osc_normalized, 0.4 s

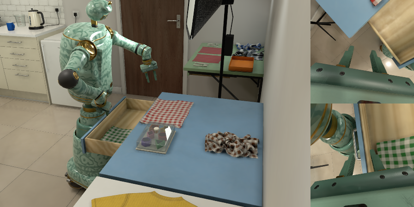R 146 -217 795, -10 57 -82, 96 -15 -22, 41. L 413 139 882, 21 -4 -98, -91 -39 -18, 44. Base. Camera 650 -1843 1638, -10 90 -43, 99 10 -2

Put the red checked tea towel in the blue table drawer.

[0.346, -0.058, 0.087, -0.107, 0.057, 0.192, 0.17, 0.087, -0.200, 0.007, -0.023, 0.068, 0.163, 0.14, 0.000, 0.000, 0.000]
